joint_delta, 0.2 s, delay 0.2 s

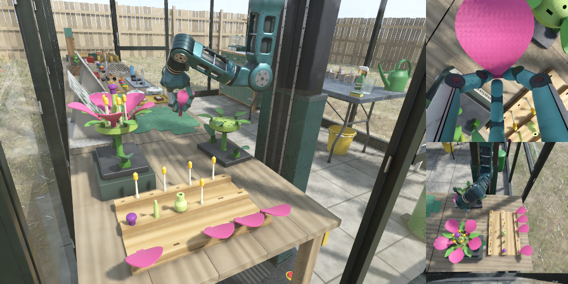R joints 14 -5 122 -50 -102 -131, 290 -166 227, -20 -15 -97, -10 99 -13, 10, tips 0 -14 152, 14 8 152, -7 4 150. Torso joints 826. Base. Camera 709 646 509, -53 -74 -41, -83 56 4

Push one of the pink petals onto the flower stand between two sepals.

R500501499500500501490t500505498i494496497m500500500 B397500500
